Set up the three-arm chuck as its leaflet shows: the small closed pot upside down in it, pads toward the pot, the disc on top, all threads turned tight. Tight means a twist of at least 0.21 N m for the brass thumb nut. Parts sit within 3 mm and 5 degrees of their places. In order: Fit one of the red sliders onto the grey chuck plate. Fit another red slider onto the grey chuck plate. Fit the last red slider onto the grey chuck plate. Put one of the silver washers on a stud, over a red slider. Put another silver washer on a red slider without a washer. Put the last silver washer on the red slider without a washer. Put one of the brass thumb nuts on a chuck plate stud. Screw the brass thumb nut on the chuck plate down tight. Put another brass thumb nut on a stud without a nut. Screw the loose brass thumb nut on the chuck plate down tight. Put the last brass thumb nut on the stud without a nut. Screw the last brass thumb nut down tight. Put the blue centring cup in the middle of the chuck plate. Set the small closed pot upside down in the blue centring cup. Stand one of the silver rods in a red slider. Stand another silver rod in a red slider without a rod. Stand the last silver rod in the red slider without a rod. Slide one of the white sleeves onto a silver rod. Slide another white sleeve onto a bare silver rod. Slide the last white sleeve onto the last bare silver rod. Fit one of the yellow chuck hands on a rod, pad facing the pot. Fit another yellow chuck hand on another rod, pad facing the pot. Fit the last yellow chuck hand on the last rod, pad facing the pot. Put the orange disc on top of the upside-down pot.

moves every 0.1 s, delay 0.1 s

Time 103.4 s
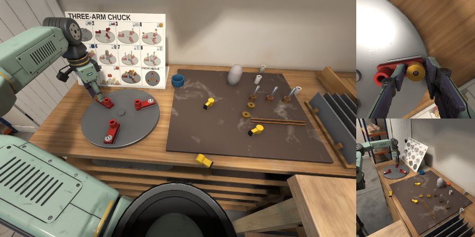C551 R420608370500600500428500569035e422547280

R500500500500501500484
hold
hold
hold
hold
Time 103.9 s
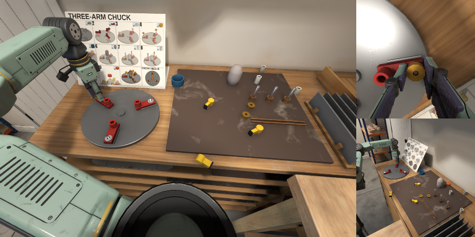C551 R420608370500600500428500570028e422547280

hold
hold
hold
R500500500500508500500
R500500500500524500500
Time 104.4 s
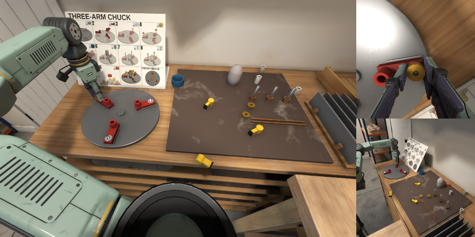C551 R420608370500600500429500571027e422547280

R500500500500538500500
R500500500500547500500
R500499500500550500500
R499499500500551500500
R499499500500552500500
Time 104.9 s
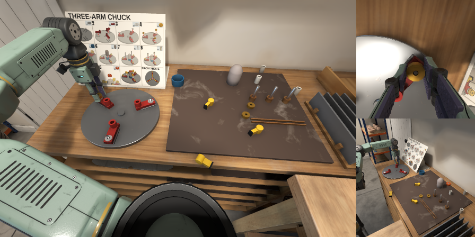C551 R420608370500600500509500600027e421551280

R499499500500552500500
R499499500500552500500
R499499501500552500500
R499499501500551500500
R499499501500551500500
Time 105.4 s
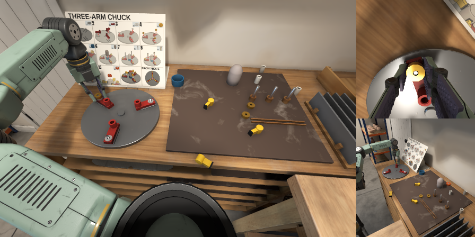C551 R420608370500600500583500556027e420554280

R499499501500552500500
R499499501500552500500
R499499501500552500500
R500499501500552500500
R500499501500551500500
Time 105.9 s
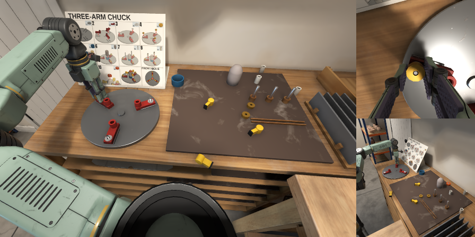C551 R420608370500600500593500463027e419558280

R500499501500552500500
R500499501500552500500
R500499501500553500500
R500499501500553500500
R500499501501553500500
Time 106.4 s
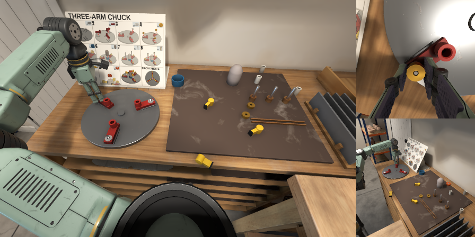C551 R420608370500600499522499403028e419560281

R500499501501553500500
R499499501500553500500
R500500500500553500500
R500500501501553500500
R500500500500549500500
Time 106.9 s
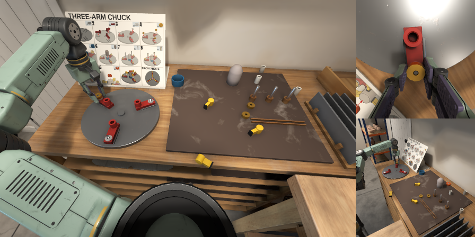C551 R420608370500600500432500427028e419562281

R500500500500545500500
R500500501500532500500
R500500500500516500500
hold
hold
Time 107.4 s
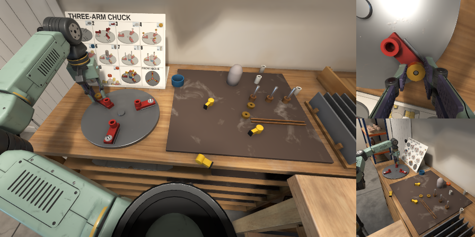C551 R420608370500600500403500475027e419563282

R500500500501501500510
R500500500500501500509
hold
R500500500500500500500
hold
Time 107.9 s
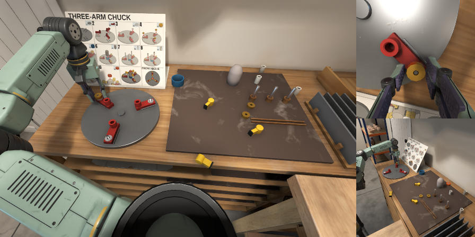C551 R420608370500600500403500476036e419563282

hold
R501489500
R505477500500500500505
R518471499500496500500e505478500
R532473499500492500500e506475499
